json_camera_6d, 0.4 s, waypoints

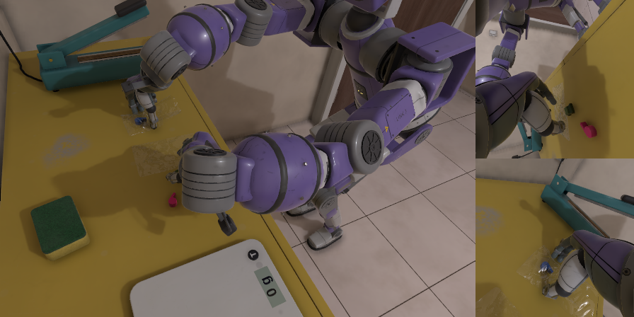R -223 -102 744, -7 69 72, -65 -58 49, 57, tips 15 11 124, 24 83 125, 6 82 125, -10 40 66. L -110 17 596, -68 21 70, -48 60 -64, 23, tips 15 -20 124, 15 -73 125, 6 -43 75, -10 -40 66. Camera 488, 7 -70 -71
{"right": {"position": [-0.223, -0.102, 0.744], "rotation": [-0.757, 0.432, -0.491, -0.650, -0.578, 0.494], "gripper": 0.057, "thumb": [0.015, 0.011, 0.124], "index": [0.024, 0.083, 0.125], "middle": [0.006, 0.082, 0.125], "ring": [-0.010, 0.040, 0.066]}, "left": {"position": [-0.110, 0.017, 0.596], "rotation": [0.559, 0.771, 0.306, -0.475, 0.600, -0.643], "gripper": 0.023, "thumb": [0.015, -0.020, 0.124], "index": [0.015, -0.073, 0.125], "middle": [0.006, -0.043, 0.075], "ring": [-0.010, -0.040, 0.066]}}

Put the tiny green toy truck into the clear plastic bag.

{"right": {"position": [-0.223, -0.100, 0.746], "rotation": [-0.757, 0.434, -0.489, -0.650, -0.579, 0.492], "gripper": 0.058, "thumb": [0.016, 0.009, 0.124], "index": [0.024, 0.083, 0.126], "middle": [0.006, 0.083, 0.125], "ring": [-0.010, 0.040, 0.066]}, "left": {"position": [-0.110, 0.020, 0.601], "rotation": [0.559, 0.770, 0.306, -0.475, 0.601, -0.643], "gripper": 0.023, "thumb": [0.015, -0.020, 0.124], "index": [0.015, -0.074, 0.125], "middle": [0.006, -0.043, 0.074], "ring": [-0.010, -0.040, 0.066]}}
